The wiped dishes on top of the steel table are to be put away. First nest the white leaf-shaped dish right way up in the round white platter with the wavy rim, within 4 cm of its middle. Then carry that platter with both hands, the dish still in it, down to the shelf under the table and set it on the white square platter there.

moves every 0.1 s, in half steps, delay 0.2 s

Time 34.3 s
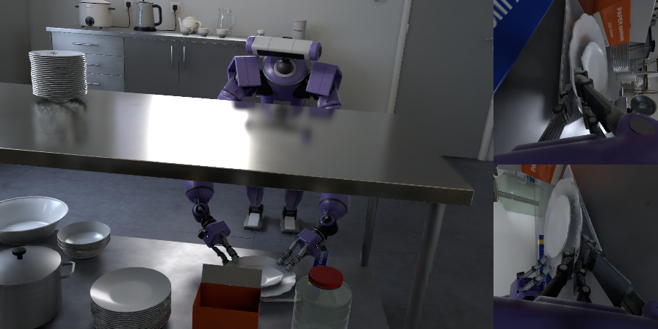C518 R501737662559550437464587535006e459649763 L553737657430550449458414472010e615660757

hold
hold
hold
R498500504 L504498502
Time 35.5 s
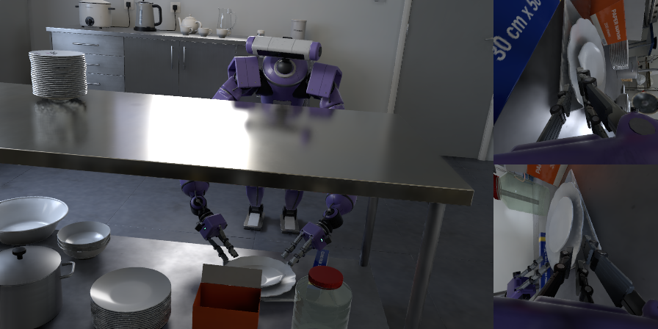C518 R498732667558552437461585535013e448645768 L558732661431552449455415474017e627659761

R495466573500500500540 L517466572501502502540
R498472581500500500540 L517472581500502500540
R501476581499498498537 L515476579498502501540
R499484564 L511482565500500503540
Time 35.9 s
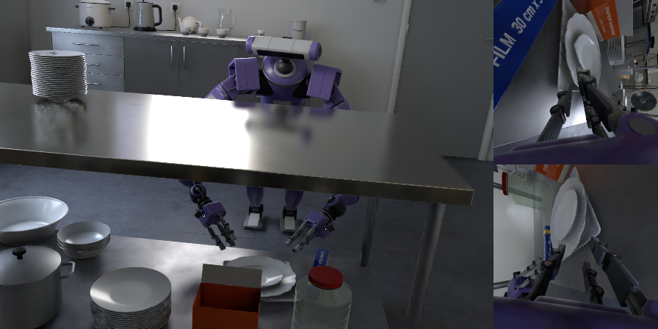C518 R495725680558552437461585535043e435639779 L562725673431552449455415473017e644654769

R500490543 L505488543501500502540
R501494520 L503494521500502500529
hold
L498500501
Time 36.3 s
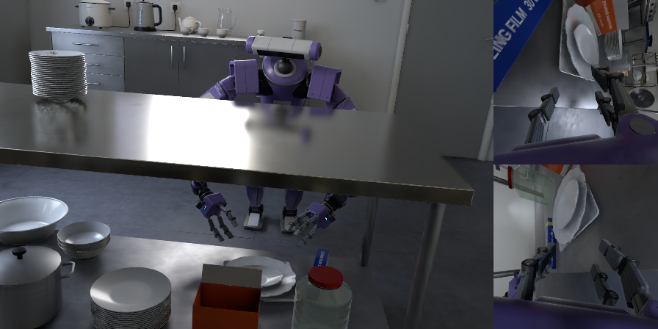C518 R495720694559552437461586534080e428636791 L565721688431551449456414474076e656647774

R500502500
hold
hold
hold
hold
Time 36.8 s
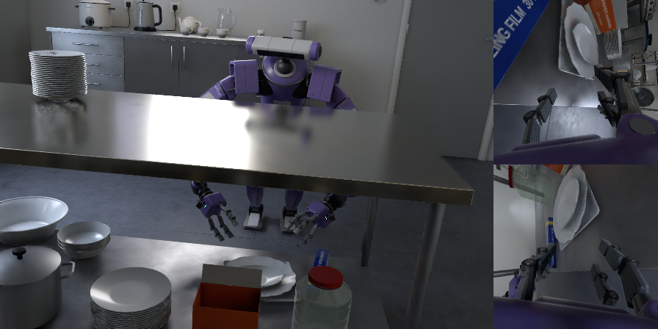C518 R495720695559551437461586534080e428636792 L565720688431551449456414474080e657647775

hold
hold
hold
hold
R502500499
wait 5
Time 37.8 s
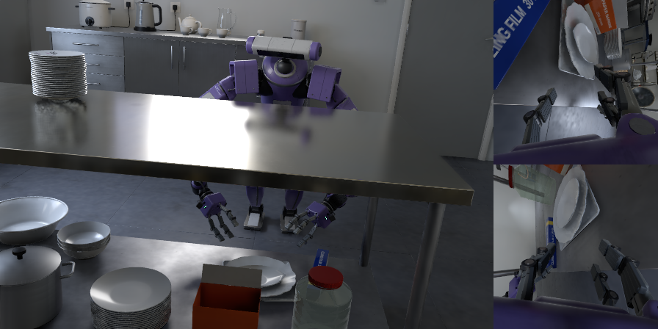C518 R496720695559551437461586534080e428637792 L565720688431551449456414474080e656647775

hold
hold
hold
hold
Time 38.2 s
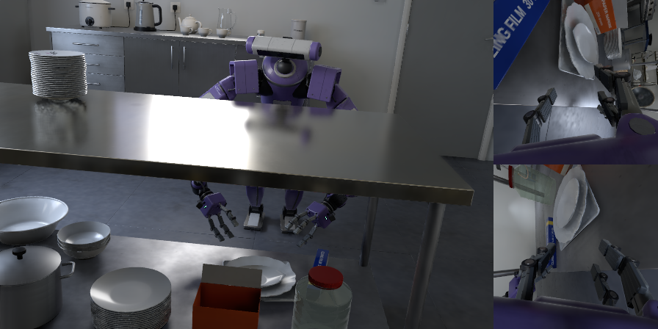C518 R496720695559551437461586534080e428637792 L565720688431551449456414474080e656647775

hold
hold
hold
hold
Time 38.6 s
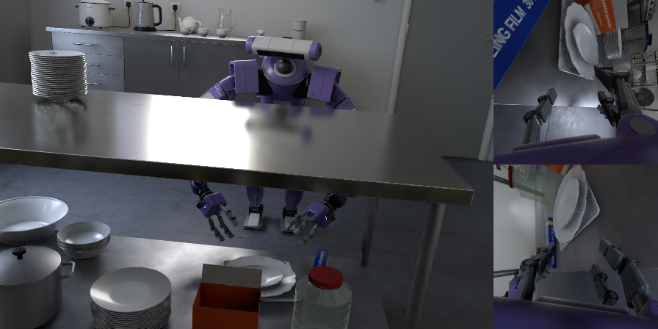C518 R496720695559551437461586534080e428637792 L565720688431551449456414474080e656647775

done
